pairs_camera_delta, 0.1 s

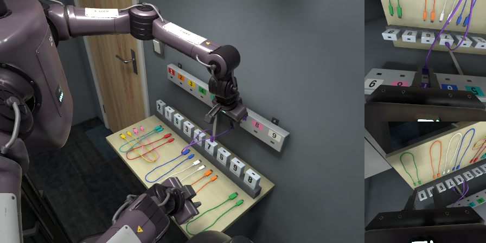R 30 220 742, 42 21 88, -53 -74 42, 36. L 182 8 903, 32 54 78, -63 -49 60, 15. Base. Camera 796, 0 -77 -63

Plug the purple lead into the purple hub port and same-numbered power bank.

R: position x=+0 y=+0 z=+0 | L: position x=+3 y=-3 z=+3 rotation rx=-0.5 ry=-0.4 rz=+0.4 grip=-14 | base forward=+0 left=+0 turn_left=+0.0
